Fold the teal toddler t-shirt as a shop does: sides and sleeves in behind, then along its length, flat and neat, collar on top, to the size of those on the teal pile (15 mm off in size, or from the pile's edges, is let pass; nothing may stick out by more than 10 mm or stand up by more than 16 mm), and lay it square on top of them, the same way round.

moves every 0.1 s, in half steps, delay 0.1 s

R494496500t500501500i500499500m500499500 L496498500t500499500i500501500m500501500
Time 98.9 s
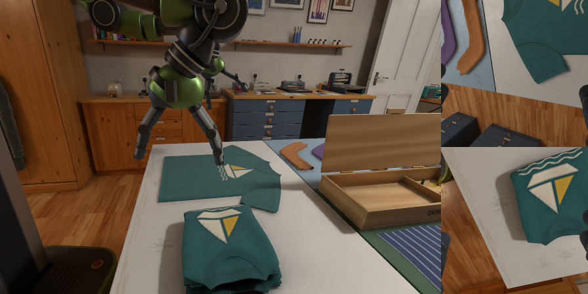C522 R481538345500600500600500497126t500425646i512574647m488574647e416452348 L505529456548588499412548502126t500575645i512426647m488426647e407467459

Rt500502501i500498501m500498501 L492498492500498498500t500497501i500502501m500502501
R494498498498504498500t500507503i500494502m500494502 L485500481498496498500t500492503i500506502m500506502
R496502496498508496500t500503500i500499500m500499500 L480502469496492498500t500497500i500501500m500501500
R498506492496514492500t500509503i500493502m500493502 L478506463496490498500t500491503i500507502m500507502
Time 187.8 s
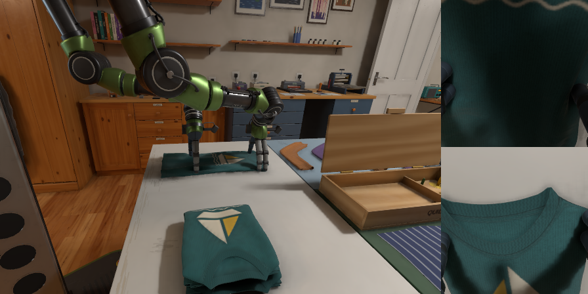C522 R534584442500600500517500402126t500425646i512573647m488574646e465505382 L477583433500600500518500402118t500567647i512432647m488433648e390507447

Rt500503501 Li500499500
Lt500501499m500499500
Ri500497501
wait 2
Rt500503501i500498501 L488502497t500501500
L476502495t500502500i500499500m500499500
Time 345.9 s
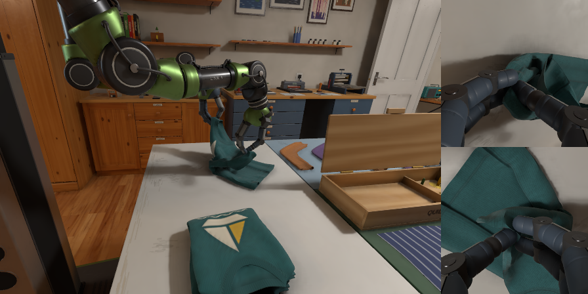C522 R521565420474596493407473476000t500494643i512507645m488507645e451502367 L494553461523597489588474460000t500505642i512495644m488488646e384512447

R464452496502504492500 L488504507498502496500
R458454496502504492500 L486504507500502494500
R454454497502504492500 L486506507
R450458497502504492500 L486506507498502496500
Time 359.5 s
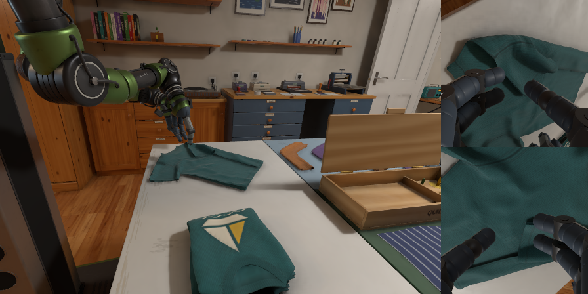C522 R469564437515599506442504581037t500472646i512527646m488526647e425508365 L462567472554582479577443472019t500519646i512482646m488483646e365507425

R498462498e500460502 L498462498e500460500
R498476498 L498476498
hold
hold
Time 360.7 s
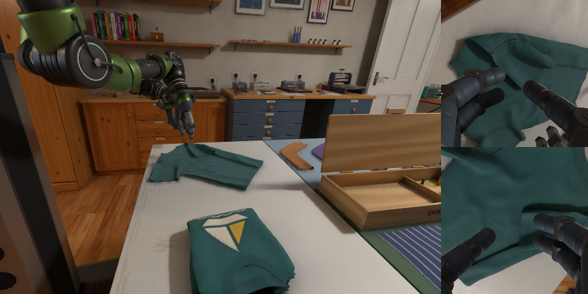C522 R471559439512599509452498588037t500472646i512527646m488526647e427501368 L462562472548586480579448467016t500516645i512483646m488484646e366501427

R509514512510524507500t500501500 L496512494505508510500t500499500i500502500m500502500
R511516511510524507500i500499500 L494514492505508512500t500497499
R511518511512526507500 L494514492507508512500t500499500i500502500m500502500
R511518511512528507500 L493516490507508510500t500499500
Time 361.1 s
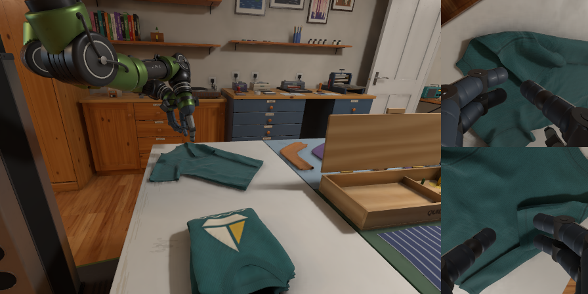C522 R473562442510599513465491593036t500473645i512526646m488526647e429500371 L462565471541589480581455462011t500514645i512485646m488486646e366501429

R509518510513528509500 L493516490507508510500t500495499i500504499m500504499
R509518510513528509500m500499500 L491518488504508508500t500500501i500501500m500501500
R509520510513530509500 L491518488505508510500t500496499i500503499m500503499
R507520510512530507500 L489520487504506508500t500501501i500499501m500499501
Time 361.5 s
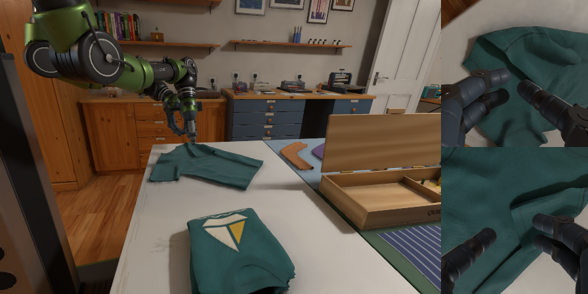C522 R475566444507598519483483597036t500473645i512526646m488526647e431499372 L461568470535592482581461456007t500512645i512488646m488488646e366501430

R506520508513530509500t500501500 L491520486504506508500t500497499i500502500m500502500
R506522506513530509500i500499500 L489522487504504506500t500500501i500501501m500501501
R504522504515530509500 L491522488502504506500t500499500i500501500m500501500
R504522504512528507500 L491522488502504504500t500495498i500504498m500504498
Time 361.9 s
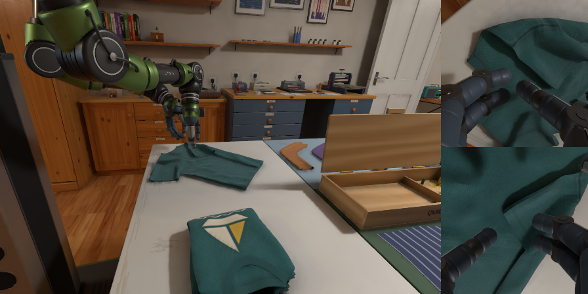C522 R476569446506597525502475597034t500474645i512525646m488525647e433498373 L459572468530594483581466453004t500510645i512489646m488489646e366502431

R502520502512528507500 L491522490t500496500i500505500m500505500
R504520502512526507500 L491522490502502502500t500497501i500504501m500504501
R502520500510526507500 L494520492t500499502
R502518500510524507500 L494520492502502502500t500501500i500501500m500501500
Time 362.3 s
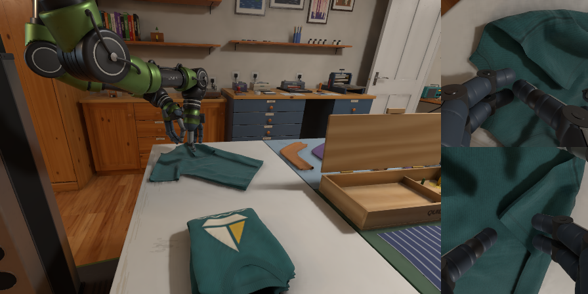C522 R477573447506595531519468593034t500474645i512525646m488525647e435498372 L458576466528595483581467451000t500507645i512492647m488493647e366502431

R500516500510522507500 L496520494t500496498i500504498m500504498
R500516500510520505500 L496518494t500491496i500507497m500508497
R500516498508518506500 L498516496500500502500t500488495i500510496m500510496
R498512498506516504500 L498514496t500492496i500507497m500507497
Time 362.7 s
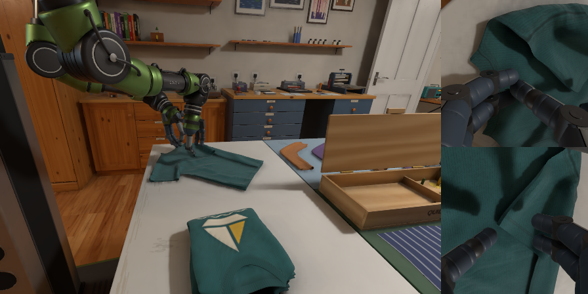C522 R477577447506593536533464587034t500474645i512525646m488525647e435498371 L457580465527595484581468450000t500504644i512495646m488496646e366502432

R500510498506514504500 L498512498t500499500i500501500m500501500
L498508498t500500501
R500502498502504502500
R498500498 Lt500498499
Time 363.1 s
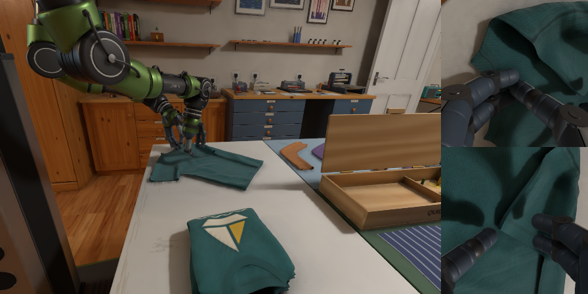C522 R477578447507592538540462584034t500474645i512525646m488525647e435499370 L457582465526595484581469450000t500504645i512495646m488496646e366502432

Lt500498499
hold
Lm500502499
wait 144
L500502498
hold
hold
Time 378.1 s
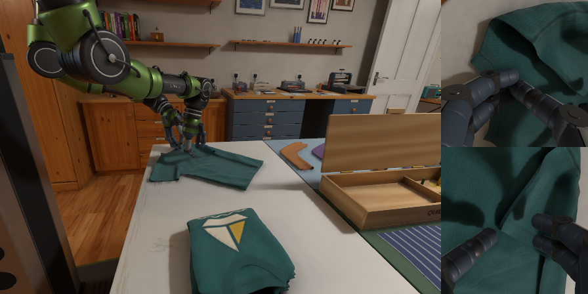C522 R477579447507592538540463584034t500474645i512525646m488525647e435499370 L457582465526595484581469450000t500504645i512495646m488496646e366502432

L498500498
L498502498
hold
L498502498t500497499i500503499m500503499
Lt500492496i500506497m500507497
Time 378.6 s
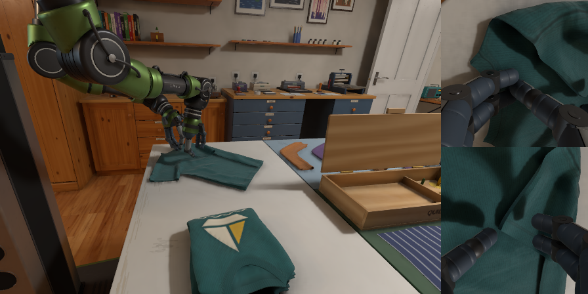C522 R477579447507592538540463584034t500474645i512525646m488525647e435499370 L457583465526595484581469450000t500504645i512495646m488496646e367502433

L498502498t500489494i500509496m500510496
Li500509496
Lt500490495
Lm500508496
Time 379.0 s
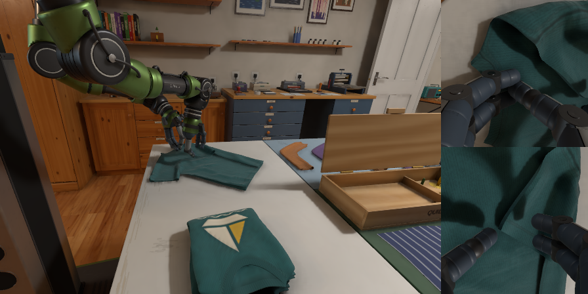C522 R477579447507592538540463584034t500474645i512525646m488525647e435499370 L457583465526595484581469450000t500502644i512497646m488497646e367502433

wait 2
L500500498
L500502498
hold
L498502500
hold
R498500500500502500500
R498502502500508500500 L500502498
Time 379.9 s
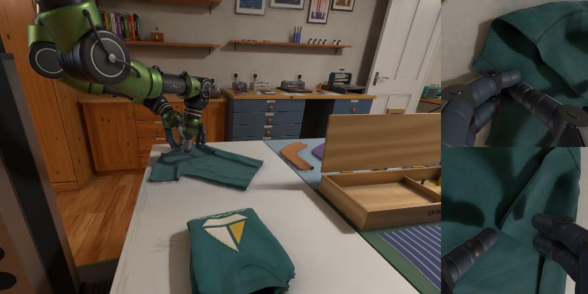C522 R477579447507592538540463584034t500474645i512525646m488525647e435499370 L457584465526595484581469450000t500502644i512497645m488497646e367502433

R496506504502514500500
R494508506502518500500
R492510506500520500500 L498502498
R494510508500520500500
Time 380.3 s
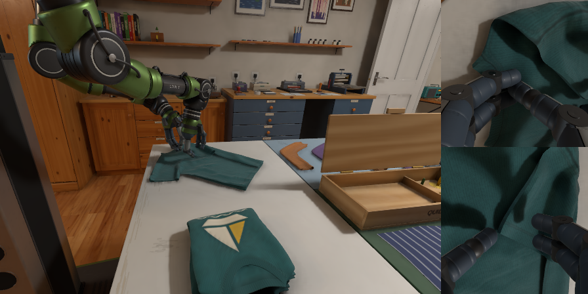C522 R477580448510592538546462580034t500474645i512525646m488525647e435498371 L457584465526595484581469450000t500502644i512497645m488497646e367502433

R496508508500516500500t500501500m500499500
R498506508500510500500t500505499i500497500m500497500
R502502508t500501500i500501500m500499500
R504500508t500504499i500497499m500497499
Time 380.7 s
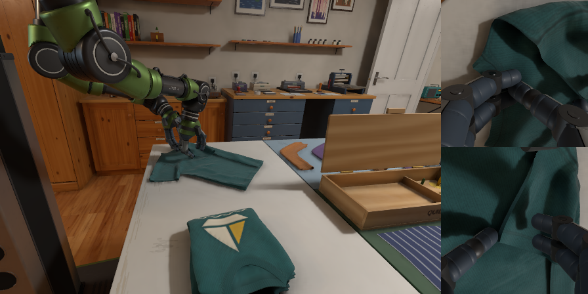C522 R476581450513592536554463576032t500475645i512524646m488524647e436498372 L457584465526595484581469450000t500502644i512498645m488498646e367502433

R506498508t500499500i500501500m500500501
R506498506t500503500i500497500m500497500
R504498506t500502501i500497501m500497501
R502500504i500496501m500497500
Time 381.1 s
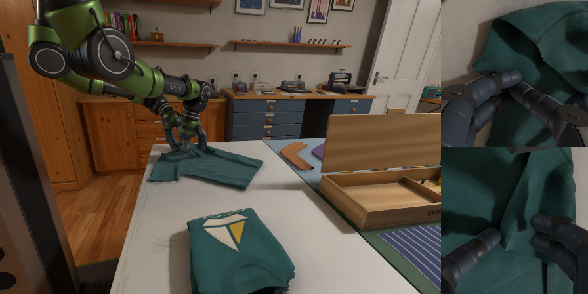C522 R477581451514592536554463575029t500477645i512523646m488523647e437497374 L457584465526595484581469450000t500502644i512498645m488498646e367502433

R502500504t500501500i500499500m500498500
R502498504t500501500i500499500m500498500
R502496504t500501500i500499500 L500504498
R502496504t500505499i500496499m500496499
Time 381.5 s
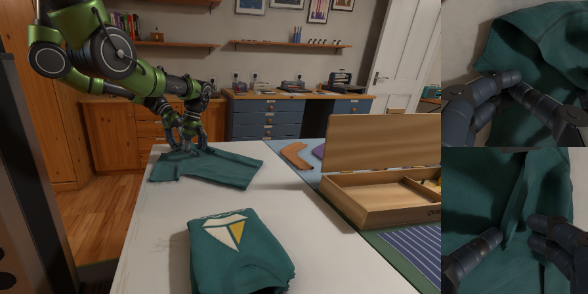C522 R478581452513592536554463575023t500480645i512520647m488520647e437496375 L457584465526595484581469450000t500502644i512498645m488498646e367502433

R502494502t500505500i500495500m500494500 L498502498
R504494502t500505500i500495500
R502494502t500504500i500496500m500495500
R500496500t500504500i500495500m500496500
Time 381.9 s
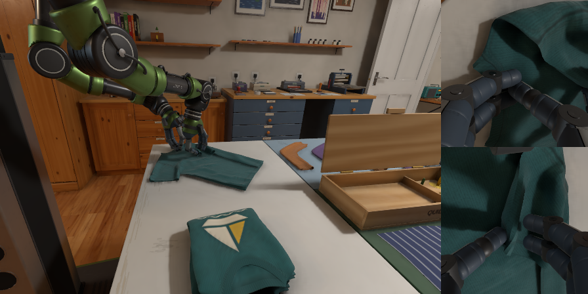C522 R479581453514592536554463575014t500484645i512516646m488515647e438496376 L457584465526595484581469450000t500503644i512498645m488498646e367502433

R496500496t500505500i500495500m500494500
R494502492i500495500m500495500
Rt500504500i500495500m500494500
Rt500505500i500495500m500494500
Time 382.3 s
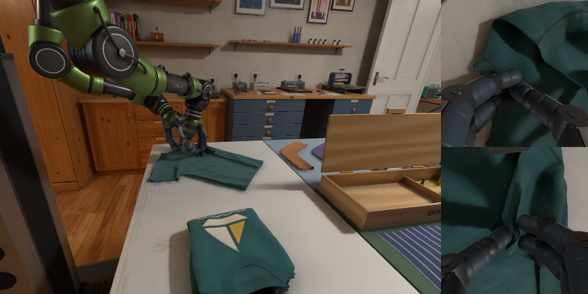C522 R478581453514592536554463575004t500489645i512511647m488509647e438496376 L457584465526595484581469450000t500503644i512498645m488498646e367502433

Ri500495500m500494500
Rt500505500i500495500m500494499
Rt500506500i500494500m500494499
Rt500502499i500494499
Rt500506497i500495498m500493497
Rt500511495i500492496m500489495
